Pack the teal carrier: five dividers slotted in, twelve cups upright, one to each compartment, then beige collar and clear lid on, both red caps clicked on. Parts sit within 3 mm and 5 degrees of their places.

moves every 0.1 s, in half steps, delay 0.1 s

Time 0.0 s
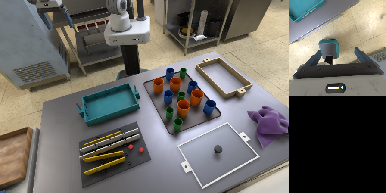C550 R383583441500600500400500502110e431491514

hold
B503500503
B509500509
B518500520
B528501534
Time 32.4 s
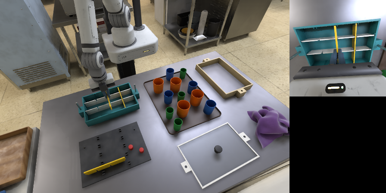C550 R440646373500600500593500536003e446508421

R499516504514500505500
R497524503
R497526500504500501500
R500524500
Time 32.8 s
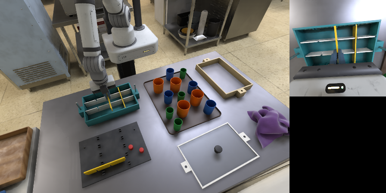C550 R440649373498600507593500536003e447511417

R503520497
R501518496497500500500
R500518497496500499500
R501520499494500497500
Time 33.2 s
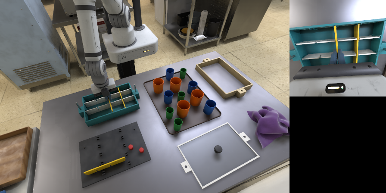C550 R440654373497600507593500536003e447514414

R501524499491500498500
R500520500491500498500
R500516500494500497500
R500512500496500499500
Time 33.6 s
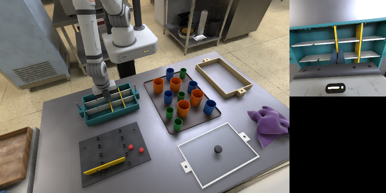C550 R440658373499600502593500536003e446515413

R500508500
hold
R500502500
hold
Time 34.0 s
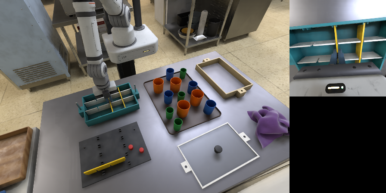C550 R440660373499600500593501536003e445516412

hold
R500502500499500499511
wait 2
R500502500500500500500
R500486500
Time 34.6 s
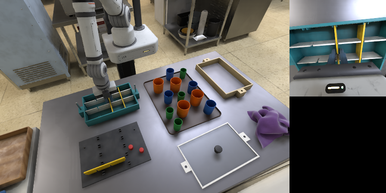C550 R440660373500600500593500536014e445516412

R500464500
R504438487500492500500
R508422461500478500500
R515432423500458500503
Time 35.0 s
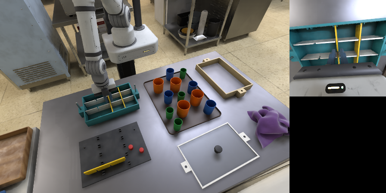C550 R440654373500600500593500537014e446512416

R522462391500440500500
R528488370500428500500
R529498362500424500500
R529500362500424500500
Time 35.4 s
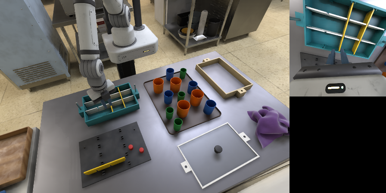C550 R445644353500600500572500569017e449514413

R529500362500424500500
R530500361500422500500
R529500362499422499500
R528502367499426499500
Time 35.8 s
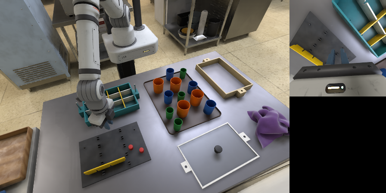C550 R451644325500600501526499596017e452529400

R525502373497430500500
R524504390499440501500
R517510418497456500500
R510514450499472499500
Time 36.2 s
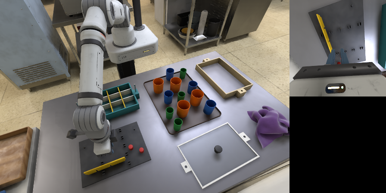C550 R457644300500600501478499598017e455552387

hold
R500502494
hold
hold
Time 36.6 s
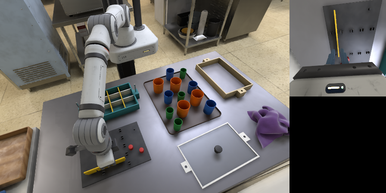C550 R458646294500600500466500594017e456563384

R500520500
R499540501
R500552503
R500548500
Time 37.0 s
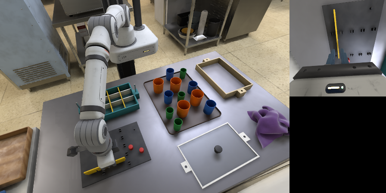C550 R458650294500600500466500594017e456565383

R501536501
R500524500
R500512500
hold
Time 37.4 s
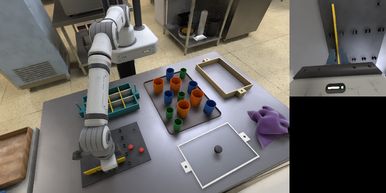C550 R458658294500600500466500594017e456569382

hold
R499498501500500500483
hold
hold
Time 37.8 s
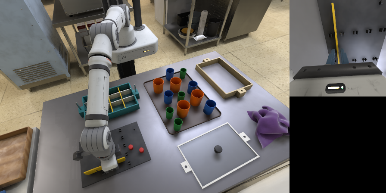C550 R458658294500600500466500594016e456569382

hold
hold
hold
R500476500
R499452504500502500500
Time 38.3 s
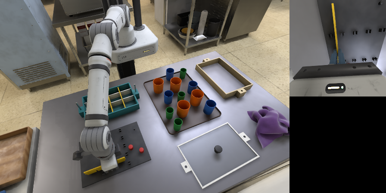C550 R458658294500600500466500594003e456569382

R489430525499518501500
R475430555500536500500
R461446583500556500500
R455472602501568499500
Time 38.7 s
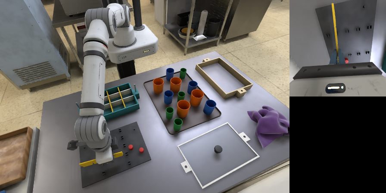C550 R456647299500600499478501597003e455555386

R452492607503574500500
R451498609503574500500
R450500610501576501500
R451500609500576500500
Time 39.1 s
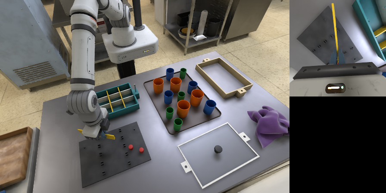C550 R446644319500600500527500596003e450533397

R451498609500576500500
R451498609501574499500
R453500603503572500500
R457502596501566501500
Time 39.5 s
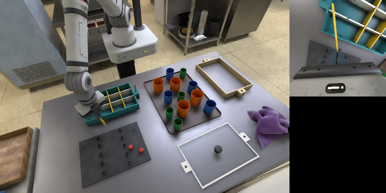C550 R436644341500600499572500569003e444520408

R466508574501550501500
R477512549500534500500
R489510525500518500500
hold
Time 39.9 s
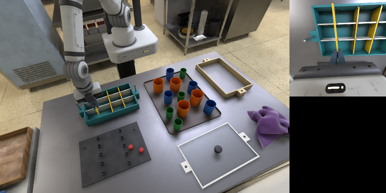C550 R428645357500600500592500539003e440514415

hold
hold
hold
R500512500509500502500
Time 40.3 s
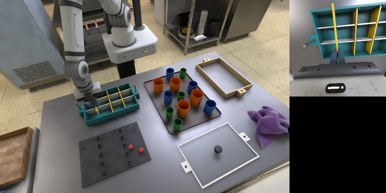C550 R428646358500600499593500536003e440514415

R499522501516500506500
R499530499514500505500
R500528500
R501524499
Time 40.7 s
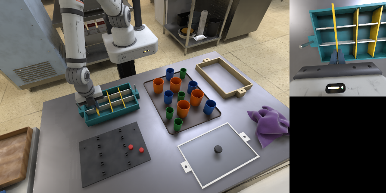C550 R428650358497600508593500536003e440518411

R503520497
R501516496497500500500
R500516497496500499500
R500518497491500498500
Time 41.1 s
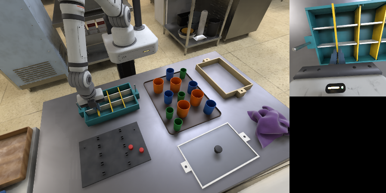C550 R428654358497600507593500536003e440520408

R499520499490500496500
R500516500490500496500
R500514500494500497500
R500510500
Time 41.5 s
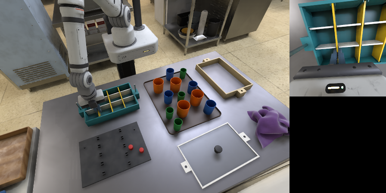C550 R428658358500600501593500536003e439521408

R500508500
hold
hold
R500500500
hold
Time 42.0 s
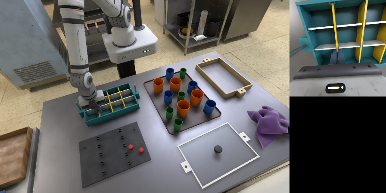C550 R428659358500600500593500536003e438522407

hold
hold
R500500500500500500511
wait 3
R500492500
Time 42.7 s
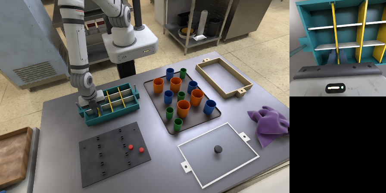C550 R428659358500600500593500536014e438522407

R500472500
R506444503500496500540
R516412509500490500540
R539400519500478500540
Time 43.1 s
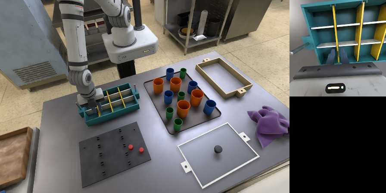C550 R428653358500600500593500537023e439519410

R573412536500460500540
R602438548500444500532
R619462556500434500500
R625480558501430499500
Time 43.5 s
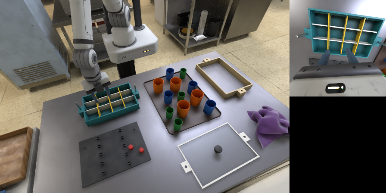C550 R441636364500600500581501559059e448506424

R627494559501428499500
R627500559501428499500
R628500561501428499500
R628500561501428499500
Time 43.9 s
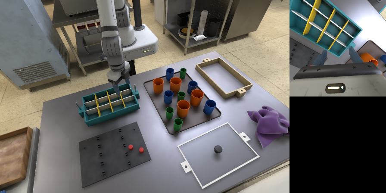C550 R466634376500600500543501590073e460501432

R628500561501430499500
R627502559500430500500
R622506555500432500500
R605514548501442499500
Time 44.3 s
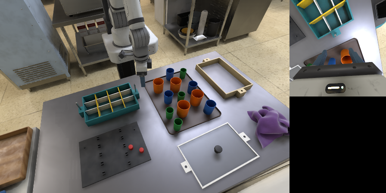C550 R492633389499600500496500600073e472499439

R574526534503460497500
R542530519501476499500
R517522508
hold
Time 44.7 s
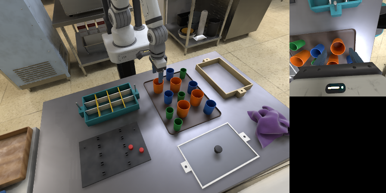C550 R507638396499600500465500594073e481501439

hold
hold
R500520500
R499540501
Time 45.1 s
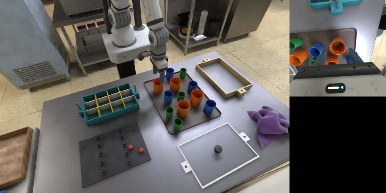C550 R508639397500600500464500593073e481501439

R499552501
R499548499
R500538500
R500526500
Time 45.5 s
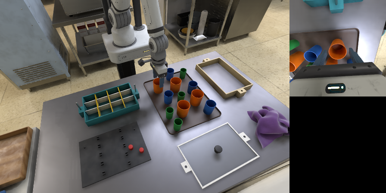C550 R508648397499600500464500593073e485506432

hold
hold
hold
R500500500499500499472
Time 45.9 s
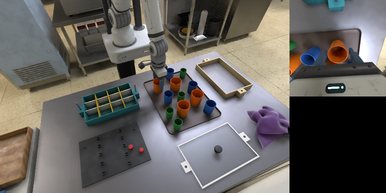C550 R508651397500600500464500593073e487508430

hold
hold
hold
hold
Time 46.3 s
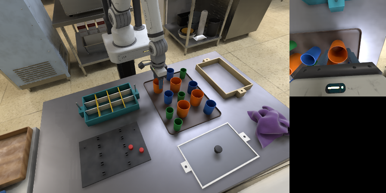C550 R508651397500600499464501593057e487508430

hold
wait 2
R500476500
R499448499
R488414495500498500500
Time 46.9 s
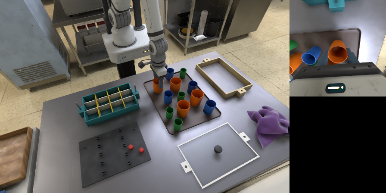C550 R508648396500600499464501593057e486507431

R474396487501496501500
R443396471501492501500
R414412458500490500500
R391440445500488500500
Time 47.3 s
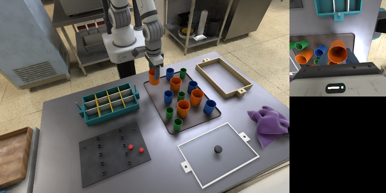C550 R500629393500600500460500592057e475498443

R380464439501484501500
R373486435500482503500
R372496434499484501500
R370500435499484501500
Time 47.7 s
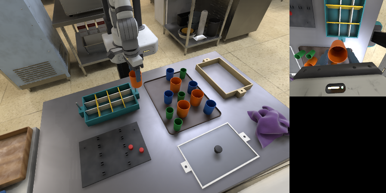C550 R476622380501600500451500587057e464495444

R370502435500484503500
R370502435500484503500
R370506435500484503500
R373512435499482501500
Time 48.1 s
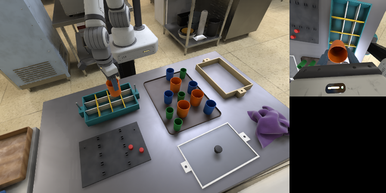C550 R451622367501600500442500581057e454498436

R375524436499482501500
R386544441499486501500
R404564452499488501500
R437570468
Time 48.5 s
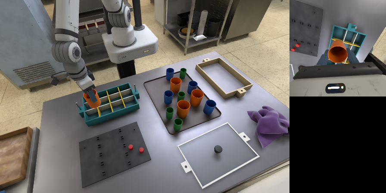C550 R427627355501600500433500575057e443506425

R468562485499496501500
R491538495
R499516499
hold
